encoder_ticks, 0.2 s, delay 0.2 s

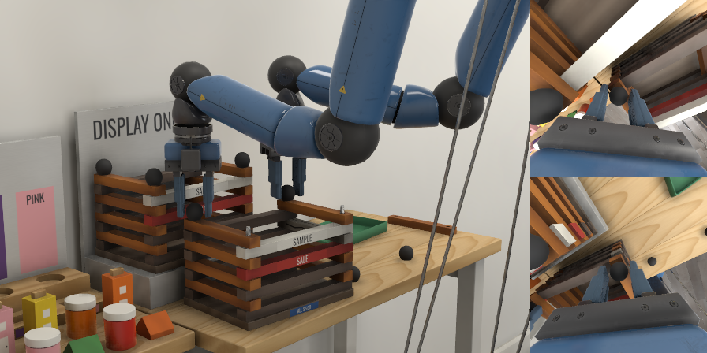R joints -33 15 90 0 -105 -126, 454 30 979, 0 0 -100, -35 -94 0, 39. L joints 5 8 100 0 -108 126, 476 253 977, 0 0 -100, -75 -66 0, 38. Torso joints 830. Base. Camera -595 1233 1323, 66 -72 -19, -74 -68 -1
1670,2219,3077,2049,852,613,39,2110,2134,3187,2048,822,3482,38,830,0,0,2048

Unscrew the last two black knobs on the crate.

1669,2219,3074,2046,853,1240,39,2110,2135,3187,2047,821,2857,38,830,0,0,2048
